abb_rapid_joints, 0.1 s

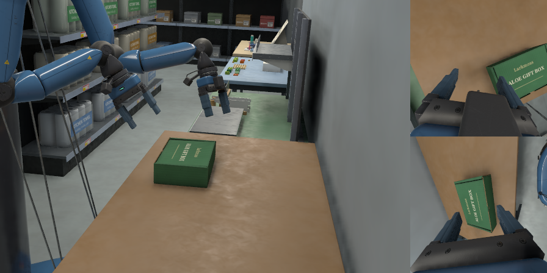R joints -46 -20 128 -27 -86 -42, 365 -69 182, 57 -7 -82, -82 9 -57, 80. L joints 0 15 90 18 -87 -34, 589 143 153, 29 -31 -91, -61 -79 8, 90. Torso joints 788. Base. Camera 556 -1426 573, 0 95 -31, 100 2 4
T_ROB_R: MoveAbsJ [-45.7,-19.6,128.4,-26.9,-86.1,-41.7], vmax, fine, tool0;
T_ROB_R: g_MoveTo 79.6;
T_ROB_L: MoveAbsJ [-0.5,14.8,90.0,17.8,-87.3,-34.3], vmax, fine, tool0;
T_ROB_L: g_MoveTo 90.4;
Set_torso [788.0];
Set_base [0.0,0.0,0.0];

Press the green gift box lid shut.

T_ROB_R: MoveAbsJ [-45.7,-19.6,128.4,-26.9,-86.2,-41.7], vmax, fine, tool0;
T_ROB_L: MoveAbsJ [-0.5,14.9,89.9,17.8,-87.3,-34.3], vmax, fine, tool0;
Set_base [-0.1,0.0,0.0];
